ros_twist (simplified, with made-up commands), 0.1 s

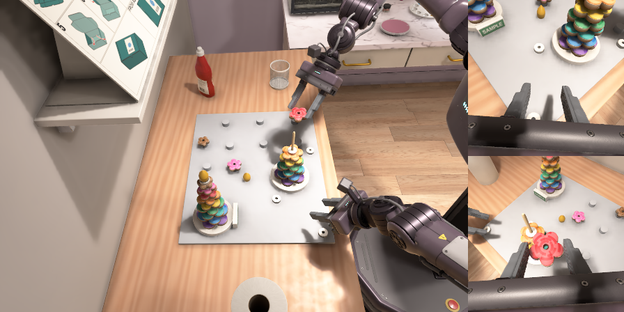R 511 -125 229, 49 50 -71, 71 -70 0, 49. L 467 107 87, 52 -49 -70, -68 -73 0, 44. Camera 626 551 856, 8 -63 -77, -100 -4 -7

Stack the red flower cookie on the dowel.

right_twist: {linear: {x: 0.043, y: 0.160, z: 0.039}, angular: {x: -0.05, y: -0.06, z: -0.42}}
right_gripper: {position: 0.045}
left_twist: {linear: {x: -0.030, y: 0.089, z: -0.052}, angular: {x: -0.01, y: 0.00, z: 0.13}}
left_gripper: {position: 0.044}
